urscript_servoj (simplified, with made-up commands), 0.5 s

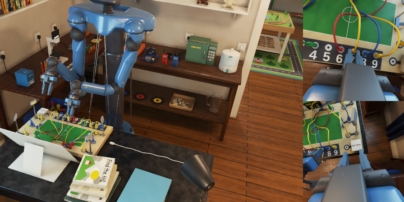R joints 17 -1 143 10 -110 -11, 443 -290 174, 54 0 -84, 0 -100 0, 35. L joints -46 13 100 -22 -89 41, 496 -90 60, 54 -1 -84, 0 -100 0, 12. Torso joints 597. Base. Camera 1938 822 1306, -81 -19 -55, -28 96 8
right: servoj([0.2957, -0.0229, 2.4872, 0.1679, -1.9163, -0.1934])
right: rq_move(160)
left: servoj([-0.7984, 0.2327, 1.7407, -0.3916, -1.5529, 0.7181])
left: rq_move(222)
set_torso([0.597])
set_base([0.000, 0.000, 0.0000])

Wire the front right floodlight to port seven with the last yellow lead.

right: servoj([0.2960, -0.0200, 2.4853, 0.1681, -1.9184, -0.1931])
left: servoj([-0.7958, 0.2324, 1.7232, -0.3835, -1.5446, 0.7205])
left: rq_move(254)
set_base([0.000, 0.000, -0.0001])
